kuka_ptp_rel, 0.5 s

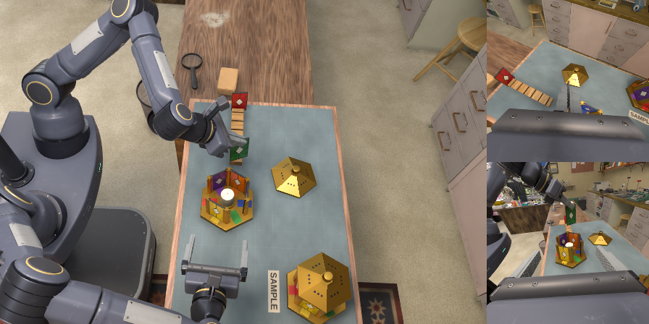R joints 34 45 16 68 41 87 63, 553 -227 215, 8 96 -27, 100 -8 0, 110. L joints -5 51 49 87 82 -83 96, 596 46 237, 68 27 -68, 37 -93 0, 3. Torso joints 541. Base. Camera 567 -553 1100, 4 53 -85, 100 2 6

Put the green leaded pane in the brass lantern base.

R: PTP_REL {A1 -0.08, A2 -0.08, A3 0.01, A4 0.13, A5 0.00, A6 -0.13, A7 0.02}
L: PTP_REL {A1 -17.63, A2 13.53, A3 -4.48, A4 -22.11, A5 0.18, A6 -8.95, A7 1.90}
L: GRIP(0.0)
